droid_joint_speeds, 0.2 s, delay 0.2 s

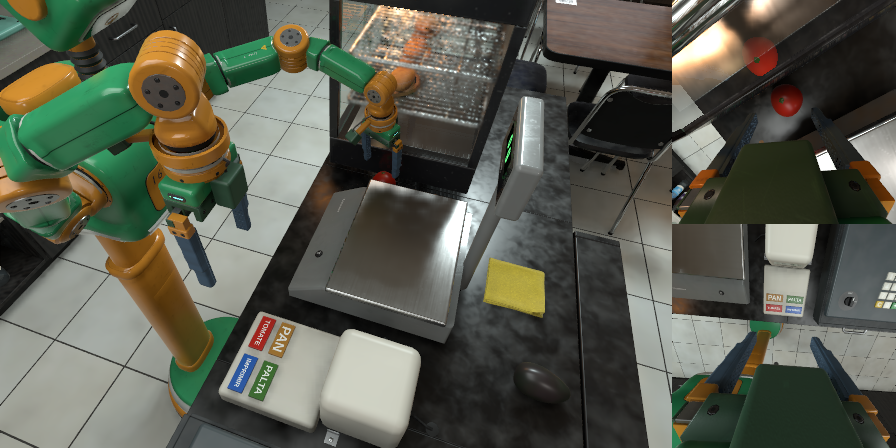R joints 148 21 -126 52 -42 115 -156, 363 -184 366, 0 0 -100, 0 -100 0, 80. L joints 106 45 -122 63 100 -76 79, 450 338 96, 6 16 -98, 90 -44 -2, 80. Torso joints 864. Camera 584 -428 767, -20 62 -76, 95 32 1

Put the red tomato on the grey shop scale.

[0.00, 0.00, 0.00, -0.01, 0.00, 0.00, 0.00, 0.00, -0.20, -0.04, 0.00, -0.09, -0.06, 0.18, 0.01, 0.00, 0.000]
